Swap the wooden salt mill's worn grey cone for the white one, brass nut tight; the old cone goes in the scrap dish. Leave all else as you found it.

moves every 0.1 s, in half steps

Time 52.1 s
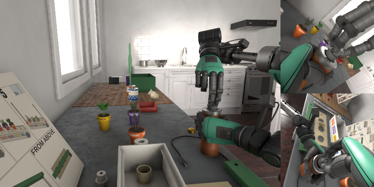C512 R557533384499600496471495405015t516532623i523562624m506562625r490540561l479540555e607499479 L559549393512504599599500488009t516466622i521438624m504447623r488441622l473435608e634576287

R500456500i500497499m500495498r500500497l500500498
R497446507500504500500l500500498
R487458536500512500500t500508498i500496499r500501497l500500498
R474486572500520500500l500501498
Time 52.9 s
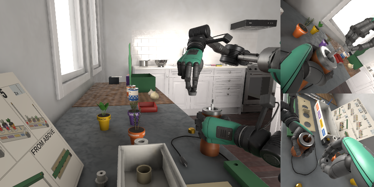C512 R547529409498600496447495415014t515533623i524561625m506562625r490541556l478542551e619501485 L559549393512504599599500488009t516466622i521438624m504447623r488441622l473435608e634577287

R461528601501530502500
R462526603503532501500t500511497
R461526601502532499500
R461528601500530500500
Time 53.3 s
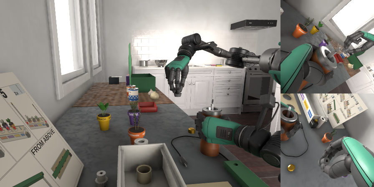C512 R539535431497600497429496429014t515533624i523560625m506562625r490543556l478542551e628504488 L559549393512504599599500488009t516466622i521438624m504447623r488441622l473435608e634577287

R461528601501530502500
R461528601501530502500
R462526600500530500500
R462528600500532500500
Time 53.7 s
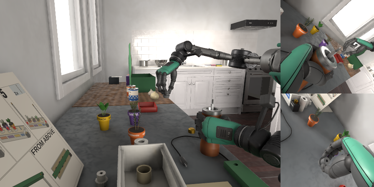C512 R532541452496600497416495446014t515533624i523560625m506562625r490543556l478542551e632506489 L559549393512504599599500488009t516466622i521438624m504447623r488441622l473435608e634577287

R462526600501532502500
R461528601501530502500
R460528599500530500500
R460528599500530500500
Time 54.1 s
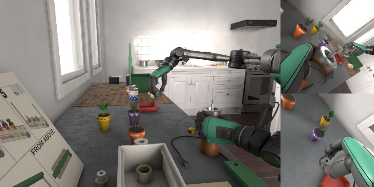C512 R525546470496600498407495463014t515533624i523560625m506562625r490543556l478542551e631507489 L559549393512504599599500488009t516466622i521438624m504447623r488441622l473435608e634577287

R460528599501532502500
R462528600501532502500
R462532595500530500500e466494495
R463536593500528500500
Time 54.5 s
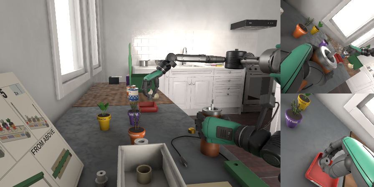C512 R517554494496600499401496487014t515533624i523560625m506562625r490543556l478542551e625507487 L559549393512504599599500488009t516466622i521438624m504447623r488441622l473435608e634576287

R470538570501520502500
R482542539501512502500
R490528515t501512497i499494498m500493497
hold
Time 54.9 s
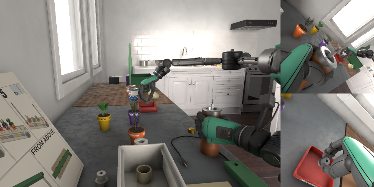C512 R513560502495600500400495495013t515533624i523560625m506562625r490543556l478542551e620507486 L559549393512504599599500488009t516466622i521438624m504447623r488441622l473435608e634576287

hold
hold
hold
hold
R500518500
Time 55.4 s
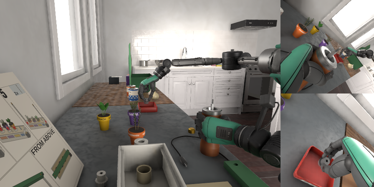C512 R513560502495600500400495495013t515533624i523560625m506562625r490543556l478542551e620507486 L559549393512504599599500488009t516466622i521438624m504447623r488441622l473435608e634576287

R499536498499500498500
R499540498
R500530500
R500520500
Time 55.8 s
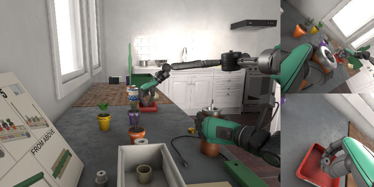C512 R513566502496600500400496495013t515533624i523560625m506562625r490543556l478542551e619509485 L559549393512504599599500488009t516466622i521438624m504447623r488441622l473435608e634576287

R500512500
hold
R500502500
hold
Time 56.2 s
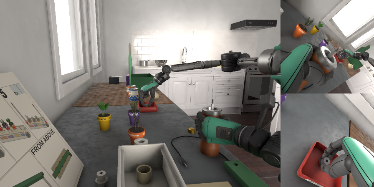C512 R513569502495600500400495495013t515533624i523560625m506562625r490543556l478542551e619509485 L559549393512504599599500488009t516466622i521438624m504447623r488441622l473435608e634576287

hold
Rt501506498i499497499m500497499
Rt500499500i500499500m500499500
Ri500501500m500501500
R500498500t500499500i500502500m500502500 Lt499485496l498503500
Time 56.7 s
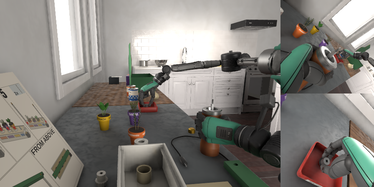C512 R513569502495600500400495495016t515531624i524561625m506563626r490543556l478542551e619509485 L559549393512504599599500488009t516466622i521438624m504447623r488441622l473435608e634576287

R500486500t500499500i500503500m500503500
R500472500t500498500i500503500m500503500
R500452500501494502500t500492500i500509500m500508500r500500503l501498502
R501438497500484500500t500489500i500511501m500510500r500499504l500499503
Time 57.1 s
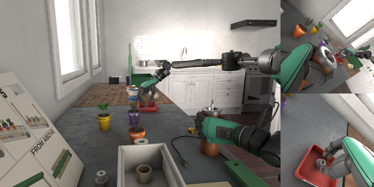C512 R513562502495600500400495492028t515526624i524568625m506569626r490542557l478541552e620508486 L559549393512504599599501488009t516467622i521438624m504447623r488441622l472436608e634576287

R499414487500474500500r500498507l501498506
R497402469500468500500t500499500i500501500m500500499l500500504
R496402447500466500500t500499500i500501500m500501500r500501503l500500502e484476493
R494418424500466500500r500500502l500500502e481478493
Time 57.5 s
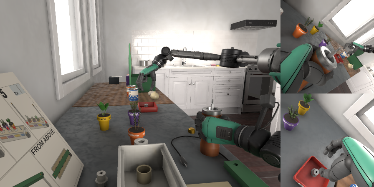C512 R512543494495600499405495470038t515521624i524573625m506573625r490541563l478540557e618505485 L559549393512504599599501488009t516467622i521438624m504447623r488441622l472436608e634576287

R493442404500466500500r500500502e484484493
R491466393499468498500e483490491
R490482387499468498500l500500501e475492489
R491490384500468500500r500499501e472492489
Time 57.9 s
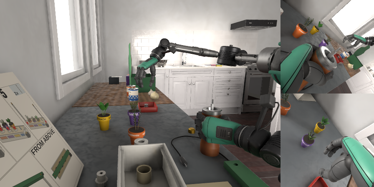C512 R511536471496600497414495449040t515520624i524574626m506574625r490541565l478540558e614502483 L559549393512504599599501488009t516467622i521438624m504447623r488441622l472436608e634577287

R490494382500468500500
R491494384500468500500l501499501
R491496384500468500500
R491496384500468500500
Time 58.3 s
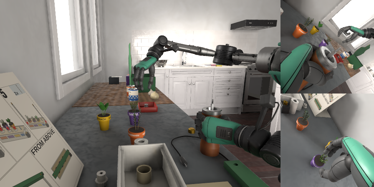C512 R509535450496600497426495433040t515520624i524574626m506574625r490540566l479539559e607501480 L559549393512504599599501488009t516467622i521438624m504447623r488441622l472436608e634577287

R490496382499468498500e455492469
R490494382497470499500e453490465 Ll500504500
R489494385500470500500e449490458
R489496385500468500500e448492452
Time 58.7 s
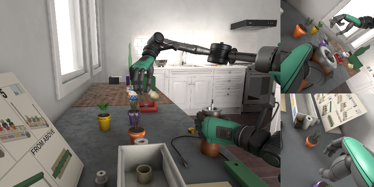C512 R506534423497600497445496416040t515520624i524574626m506574625r490540566l479539560e597499472 L559549393512504599599501488009t516467622i521438624m504447623r488441622l473436609e634577287

R491494384498468501500e447492448
R492496386500470500500
R492494402500474500500
R493498423500478500500
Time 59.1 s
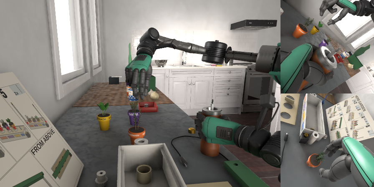C512 R504533401498600496464496407040t515520624i524574626m506574626r490540566l479539560e587498460 L559549393512504599599501488009t516467622i521438624m504447623r488441622l473436609e634577287

R495498445498484501500
R498498462498490501500
R498500480
R499500494500498500500
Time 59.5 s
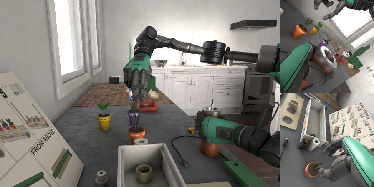C512 R503533394498600495470495405040t515520624i524574626m506574625r490540566l479539560e583498455 L559549393512504599599501488009t516467622i521438624m504447623r488441622l473436609e634577287

hold
hold
hold
L505504504 B501500502
L510504508501502497500 B503500504
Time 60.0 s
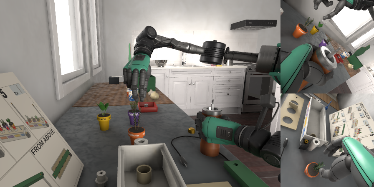C512 R503533394498600495471495405040t515520624i524574626m506574626r490540566l479539560e582498454 L559549393512504599599501488009t516467622i521438624m504447623r488441622l473435609e634577287

L513504513501504497500 B505500508
L518504517501506497500 B507500511
L523504523501506497500 B508500514
L528504527501506497500 B510500516
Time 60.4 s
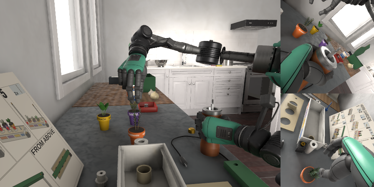C512 R499533388498600495474495404040t515520624i524574626m506574626r490540566l479539560e577498452 L559549393512504599599501488009t516467622i521438624m504447623r488441622l473436609e634577287

L530504531501508497500 B511500518
L534504533501510497500 B513500520
L536504537501510497500 B514501522
L540504539501510497500 B514501523
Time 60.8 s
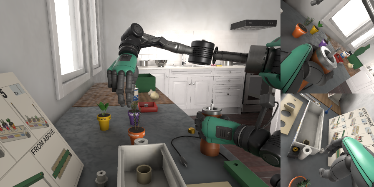C512 R492533378499600495479495402040t515520624i524574626m506574626r490540566l479539560e567498446 L559549393513505599599501487009t516467622i521438624m504447623r488441622l473436609e634578288

L540504539501510497500 B514500524
L542504538501510497500 B515500524
L540504539501510497500 B515500524
L539504537501510497500 B514500523
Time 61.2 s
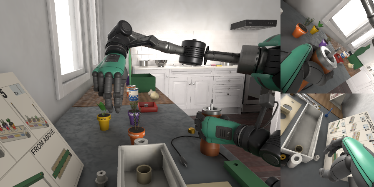C512 R487533367499600495485495401040t515520624i524574626m506574626r490540566l479539560e555498438 L559549393512505599599500488009t516467622i521438624m504447623r488441622l473436609e634579289

L537506534502510499500 B513500521
L534504533502510499500 B512501520
L530504531501508497500 B511501518
L527504526501506497500 B510500516
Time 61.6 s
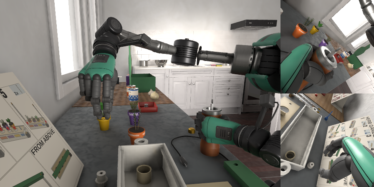C512 R481533355499600495492495400040t515520624i524574626m506574626r490540566l479539560e546498431 L559549393512504599599500488009t516467622i521438624m504447623r488441622l473436609e634579289

L521506520501506497500 B508500512
L515506517 B506500509
L512506512 B504500506
R502498499 L507504508502502499500 B502500504
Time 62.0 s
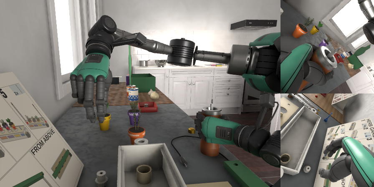C512 R479533350499600495494495400040t515520624i524574626m506574625r490540566l479539560e541498428 L559549393512504599599500488009t516467622i521438624m504447623r488441622l473436609e634580290

L502504503
hold
hold
hold
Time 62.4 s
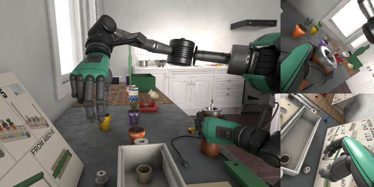C512 R479533350499600495494495400040t515520624i524574626m506574626r490540566l479539560e541498427 L559549393513504599599501487009t516467622i521438624m504447623r488441622l473436609e634580290

R497522499500498500500 L500500500500500500500
R496546498499496498500
R496570498499496498500
R496578498500496500500
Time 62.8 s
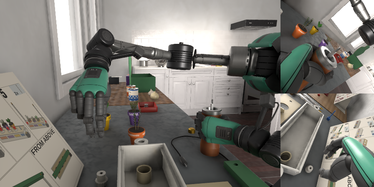C512 R479543349500600495497495400040t515520624i524574626m506574626r490540566l479539560e541502427 L559549393513504599599501487009t516467622i521438624m504447623r488441622l473437609e634580289

R499586498e498532501
R499582498500498500500e500528500
R500572500
R500558500
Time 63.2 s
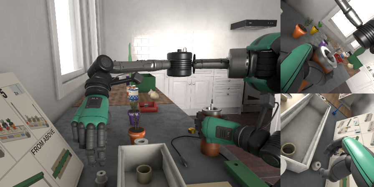C512 R478559349500600495498495400040t515520624i524574626m506574626r490540566l479539560e540509427 L559549393512504599599501487009t516467622i521438624m504447623r488441622l472437609e634580290

R500544500
R500530500
R500514500
R500504500
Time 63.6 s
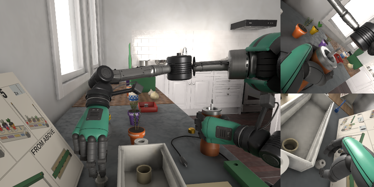C512 R478564349500600495498495400040t515520624i524574626m506574626r490540566l479539560e540512427 L559549393512504599599501487009t516467622i521438624m504447623r488441622l472437609e634580290

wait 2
R500514500t500501500i500499500m500499500
R502526499t501506499i500496499m500497499r500500499l500500499 Lt498484495l501504499
R502528499t500502500i500497500m500497500r500500501l501500500
R500520500t500506500i500493500m500493500r500500501l500500501
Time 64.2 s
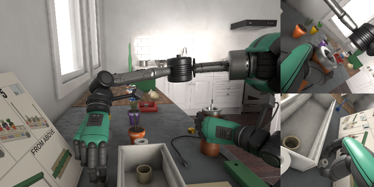C512 R478568349500600495498495400034t515523624i524571625m506572625r490540566l479539559e540514426 L559549393513504599599501487009t516466622i521438624m504447623r488441622l473437608e634580289

Rt500510500i500489500m500489500l500500501
R500504500t500511500m500489500
Rt500504499i500498499m500498499r500500499l500500499 Li500506499l500502500
Rt501508498i499497499m500497498r500500497l501500497
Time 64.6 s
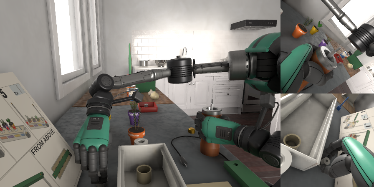C512 R478570349500600495498495400016t515531624i524562625m506563626r490540567l478539560e540515426 L559549393512504599599501487009t515466622i521438624m504447623r488441622l473437608e634580290

R500498500t501512496i499495498m500494497
R500488500r500500497l501501497
R501474502i499494499m500493498r500500497l501500497
R501458502t500506499i500496500m500496499r500500497l501500498e502478508
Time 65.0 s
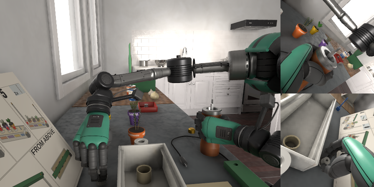C512 R478568349500600495498495400014t516533623i523561625m506562625r490540563l479540556e540514427 L559549393512504599599501488009t515466622i521438624m504447623r488441622l473437608e634580290

R501444502i500496499r500500497l500500498e500470504
R500420500t500506498r500500497l500500498e499464503
R502400499500496500500t500509498i499496499m500494499l500500498e498460497
R507390500500484500500r500501497l500501498e496458486
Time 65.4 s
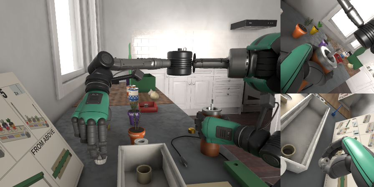C512 R479555349500600495498495400014t515532624i524560625m506562625r490540560l479539554e540507427 L559549393512504599599501488009t515466622i521438624m504447623r488441622l473437608e634580290

R517388501500472500500e500458481
R540400504500466500500
R564412506500466500500t501511496i499495498m499494497r500501499l500501499
R587436508503466501500t501513496i499494498m499493497
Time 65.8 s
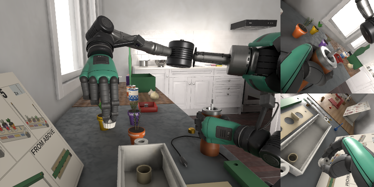C512 R486531350501600495520495402014t515532624i523560625m507562626r490541557l478541552e541499426 L559549393512504599599501488009t515466622i521438624m504447623r488441622l473437608e634580290

R601458509502466499500r500501499l500501499e517486544
R610478508502468499500t501513496m500493497r499501499 Lt500485496
R613488509502468499500
R613492509500468500500r500502499
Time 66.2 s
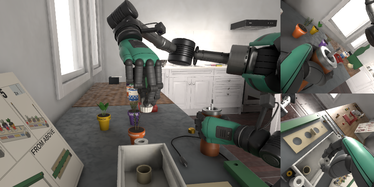C512 R508525351501600496542496410013t515532624i523560625m506561625r490542556l478542551e544498435 L559549393512504599599501487010t516467622i521438624m504447623r488441622l473437608e634580290

R610494508499468498500e517502536
R596496508501474497500e515498528
R579496506501478497500e511498519
R556498504501484497500
